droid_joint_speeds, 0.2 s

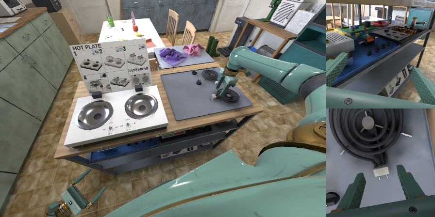R joints 58 73 -57 79 111 -98 -37, 457 -542 871, 0 1 -100, -94 34 0, 55. L joints -9 26 0 67 151 -85 68, 322 258 685, 49 -86 -13, -87 -47 -16, 110. Torso joints 307. Base. Head -24 53. Camera 146 -30 1334, 55 -24 -80, -40 -92 0

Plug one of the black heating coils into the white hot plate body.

[-0.14, -0.22, -0.03, -0.15, -0.23, 0.24, -0.14, 0.50, 0.00, 0.00, 0.00, 0.00, 0.00, 0.00, 0.00, 0.00, 0.000, 0.000, 0.000, 0.00, 0.00, 0.00]
